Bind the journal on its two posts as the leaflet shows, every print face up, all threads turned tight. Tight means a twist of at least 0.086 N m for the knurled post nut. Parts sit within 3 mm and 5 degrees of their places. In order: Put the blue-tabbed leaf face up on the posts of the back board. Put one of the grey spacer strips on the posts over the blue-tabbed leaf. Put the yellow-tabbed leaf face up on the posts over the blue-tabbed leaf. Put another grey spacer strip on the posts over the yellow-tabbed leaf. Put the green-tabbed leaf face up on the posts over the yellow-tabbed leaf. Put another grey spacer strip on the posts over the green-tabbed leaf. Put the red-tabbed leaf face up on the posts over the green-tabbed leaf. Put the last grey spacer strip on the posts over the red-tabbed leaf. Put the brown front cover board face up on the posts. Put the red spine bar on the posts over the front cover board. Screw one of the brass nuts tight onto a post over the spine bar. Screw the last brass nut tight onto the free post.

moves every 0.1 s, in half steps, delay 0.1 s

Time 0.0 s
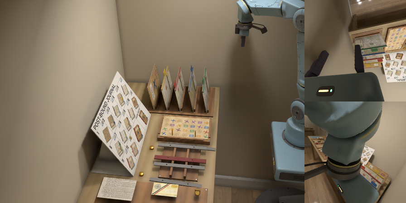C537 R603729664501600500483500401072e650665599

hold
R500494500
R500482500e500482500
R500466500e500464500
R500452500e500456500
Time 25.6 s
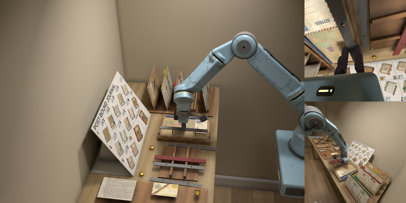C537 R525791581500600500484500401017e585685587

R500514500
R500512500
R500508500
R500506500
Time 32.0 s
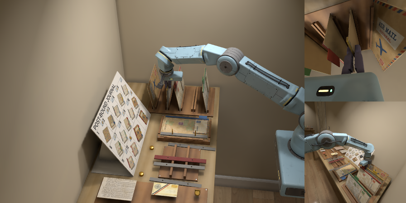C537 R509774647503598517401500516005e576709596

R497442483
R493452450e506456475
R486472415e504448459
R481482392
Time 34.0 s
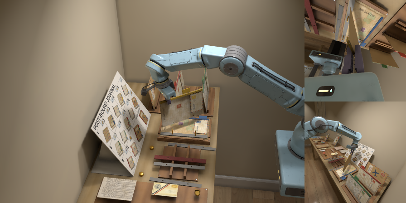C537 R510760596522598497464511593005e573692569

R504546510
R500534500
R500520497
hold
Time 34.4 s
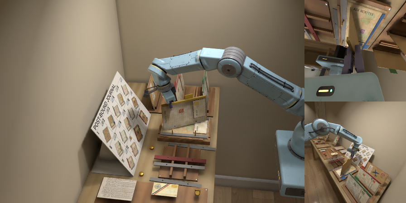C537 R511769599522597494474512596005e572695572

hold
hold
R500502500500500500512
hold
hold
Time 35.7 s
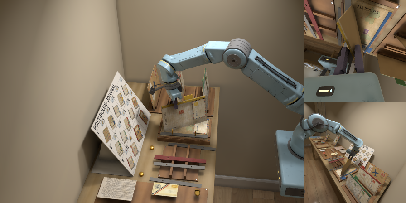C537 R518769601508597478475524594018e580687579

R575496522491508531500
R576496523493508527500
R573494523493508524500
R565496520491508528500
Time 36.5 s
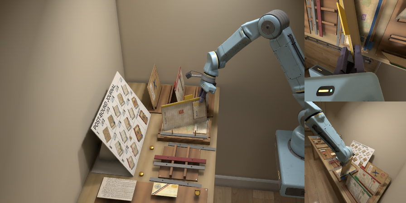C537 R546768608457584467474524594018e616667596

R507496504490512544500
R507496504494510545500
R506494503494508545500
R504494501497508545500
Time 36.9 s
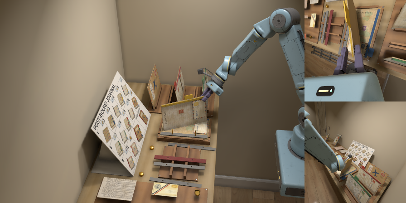C537 R548767609430563466474522594018e631672610

R503494503500508545500
R503494503500506540500
R503496503500506531500
R501498501501504521500
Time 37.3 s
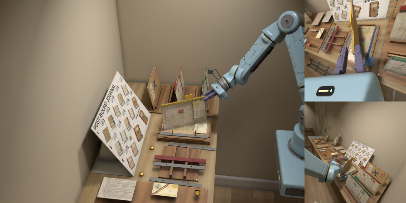C537 R549766610411534470474515595018e645686626

hold
R500500500501500501482
R500500500500500500500
hold
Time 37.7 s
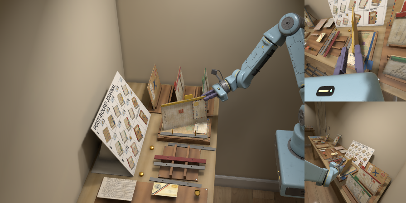C537 R549766610408528472474512596017e646687627

R500500500
hold
hold
hold
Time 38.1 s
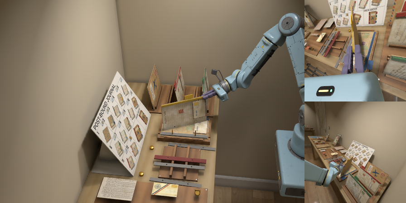C537 R549766609408528471474512596005e646687627

hold
R500486503494502500500
R499472507483504500500
R500472511469508500500
R503484514456512498500e520514511
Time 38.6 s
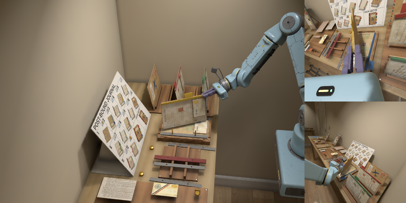C537 R549763610408526471475518595005e647686626

R504500516445514498500e520532526
R504512516442516498500e515544530
R504524513439516498500
R506530509439516498500
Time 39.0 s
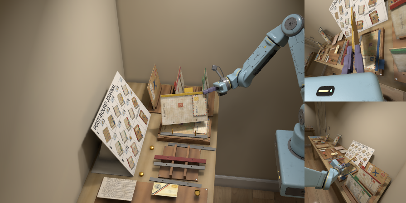C537 R550762613405517473485553583005e651691630

R507540501439516498500
R509550492439516498500e505576537
R510558487439516498500e507586538
R511562486441516497500e504588533
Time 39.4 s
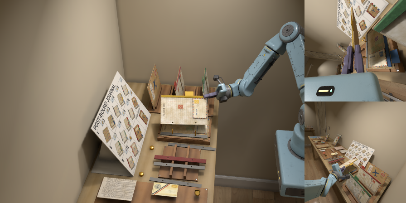C537 R551771614402507479495586551005e652705638

R510562484443514497500e504588527
R509556486449512497500e504580521
R506540492467508498500e501558513
R501524496489504500500e501534507
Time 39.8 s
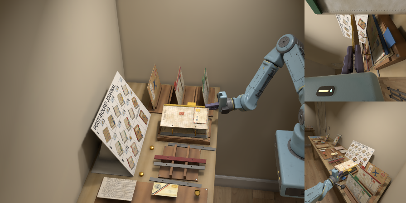C537 R553784611401502488500599510005e653724644

R500512500
R500502500500500500500
hold
hold
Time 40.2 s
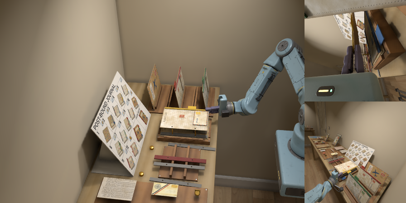C537 R553787610401501490501600505005e653729645

R500502497
R501504496501500501500
hold
hold
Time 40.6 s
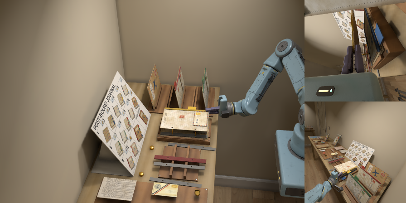C537 R554788610401501490500600505005e653729645

hold
R500506500501498501500
R500510500
R500512500501500501500
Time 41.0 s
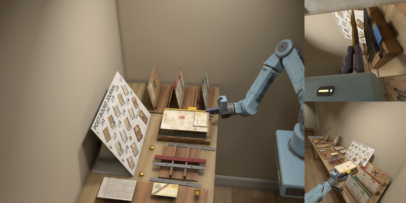C537 R554789610401501489500600506005e653730645

R500510500
R500508500
R500506500
R500502500
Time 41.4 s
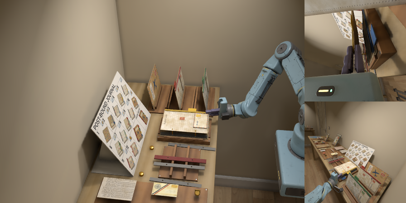C537 R554791610401500489499600506005e653733646

hold
hold
R500508500507500499500
R500516500511500497500
R499516499510500499500
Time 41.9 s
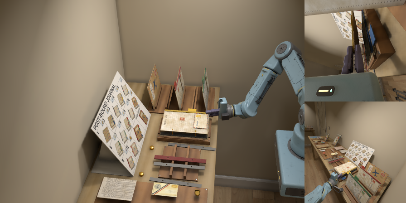C537 R554791610401501489500600509005e653733646

R501512499510500499510
R501506499506500500508
hold
R500500500500500500500
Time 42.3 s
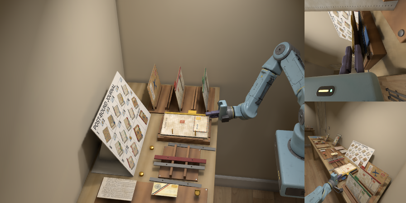C537 R554794609401503489501599515013e652734646

hold
hold
R510500504
R521500510
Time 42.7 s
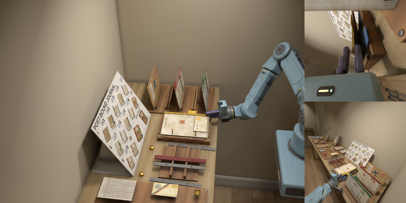C537 R554794609401503489501599515014e652734646

R534500514
R538498516e544496499
R530488513
R517472503503494500510
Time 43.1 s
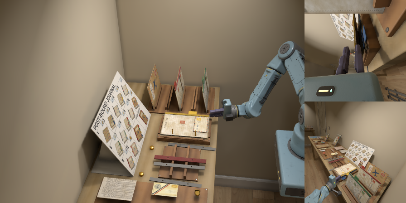C537 R561794612401503490501599515014e660732645

R492456466516472501500
R472446429528448506500
R461448404538430510500
R464454395544420513500
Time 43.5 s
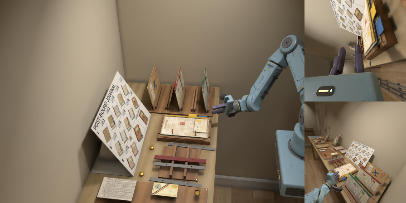C537 R558784602407504464492595529024e651718642

R469468395547418516500
R475482401547420519500
R481490407548420523500
R483498412548420526500
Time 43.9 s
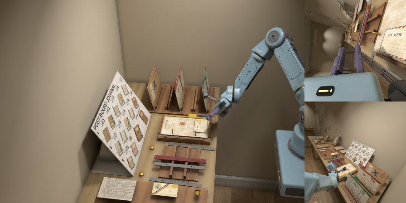C537 R553778583437513423462581545024e634708637

R488506419548418529500e396470443
R489514426547418530500
R488518436545420534500
R483520441542420537500
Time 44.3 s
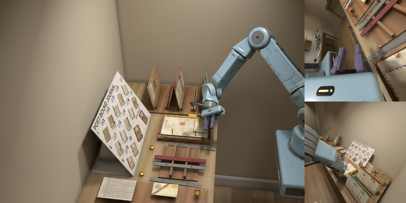C537 R550779565486537408422553533024e611701624

R479522448541420538500
R473524453541420541500
R468524456538420541500e430486415
R461524457537420543500e437490413
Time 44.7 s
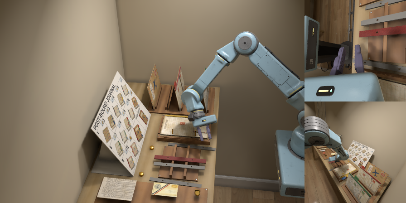C537 R545784554523566428403522489024e592696606

R451522456534420545500
R446516454532420547500
R439512450531420548500
R435508446528422548500
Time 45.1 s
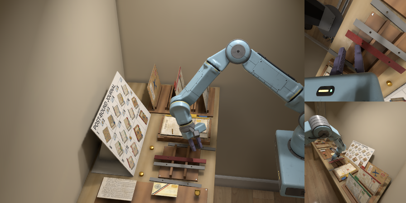C537 R534788544529589466423501436024e579693586

R432504443527422547500
R434504442525426545500e479492419
R455514457517450531500
R479524482507478516500
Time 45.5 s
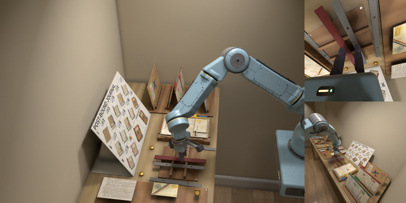C537 R518790531504600499478499403024e572691565

R494520497
hold
R501500501500500500500
hold
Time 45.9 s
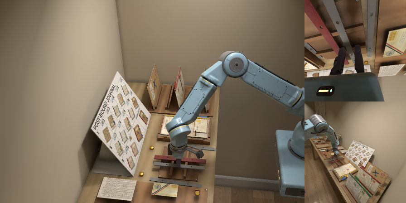C537 R517793529500600500483500401024e571692563

hold
R500508506
R501516513
R500526517499498499500
R500530517
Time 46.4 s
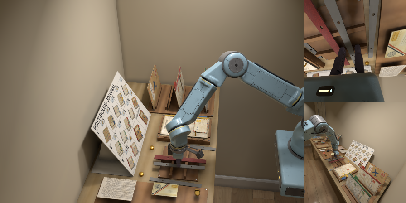C537 R517794531500600500483500401024e571693564

R500528511
R500520503
R501510499
hold
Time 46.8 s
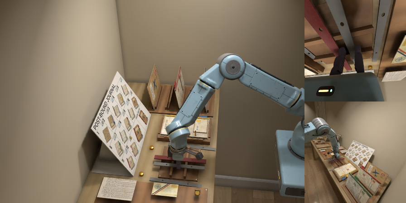C537 R517800533500600500484500401024e569696566

R500500500
R500500500500500500476
R500500500
hold
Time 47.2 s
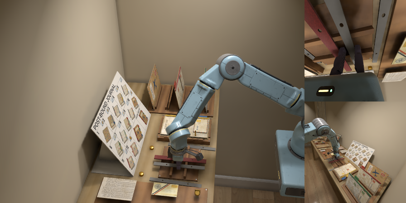C537 R517801533500600500484500401021e569696566

hold
hold
hold
hold
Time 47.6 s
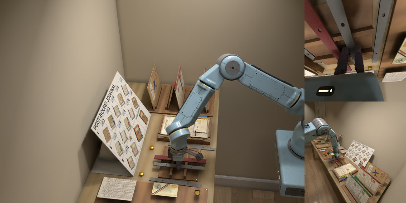C537 R517801533500600500484500401017e569696566

hold
R500482500
R500464503
R504456524
R508460551
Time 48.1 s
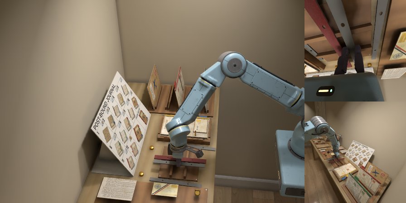C537 R517795534500600500484500401017e571694566

R511468574e532476550
R514476582e532482555
R514484585500502500500e532484552
R515490586e531488551
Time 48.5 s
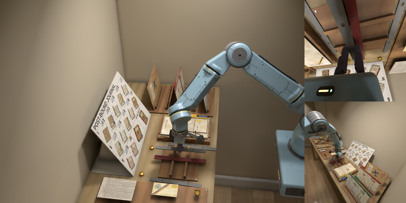C537 R520789552500600500483500401017e579688578

R514496585
R512500583
R512502572
R510504561
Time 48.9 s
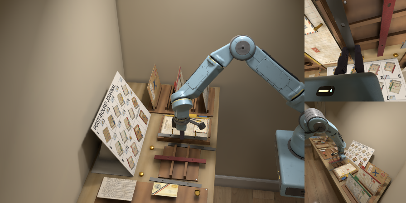C537 R523788568501600500483500401017e583687586

R507502541
R504502524
R501500510
hold
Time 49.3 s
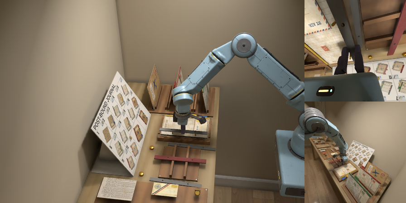C537 R524789576501600500483500401017e586687590

hold
R500500500
R501500501
R501502507
R503502514500500503500
R504506521500498503500
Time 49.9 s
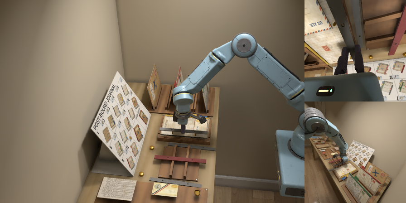C537 R524789577501600500483500401017e586687591

R506508523
R501512516
R500514506
R501514501
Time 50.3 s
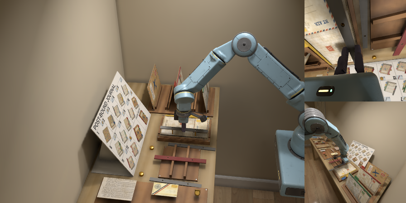C537 R525791581499600500484500401017e587688593

R501514499
R500510500
R500506500
hold
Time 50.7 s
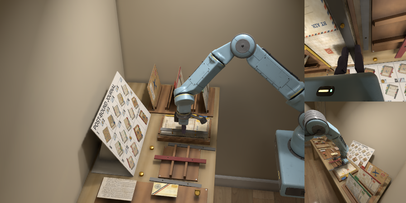C537 R525793581499600500484500401017e586689593

hold
hold
R500510500
R500520500e494516508
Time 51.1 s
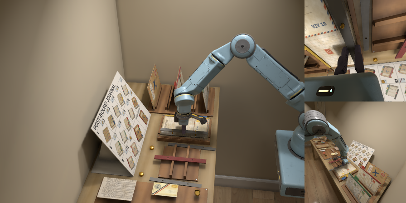C537 R525794581499600500484500401017e586689593

R499522499
R500518500500500500510
R500512500500500500509
hold
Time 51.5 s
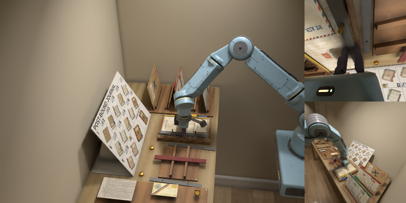C537 R525798581500600500484500401021e585692595

hold
hold
hold
R499484499
R501466501500502500500
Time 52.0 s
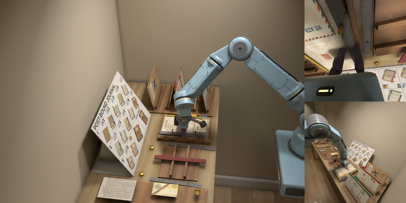C537 R525798581500600500484500401026e585693595

R510446521501518499500
R520432548503538494500
R528424574504556493500
R534428588504566493500
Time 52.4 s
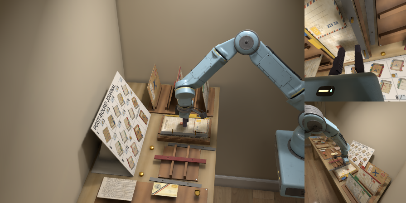C537 R528785588502600501465502406026e590686594

R536430594504572493500e544466510
R536430594504572490500e540472509
R536434594504572490500e531478506
R536444594506572492500e524486507
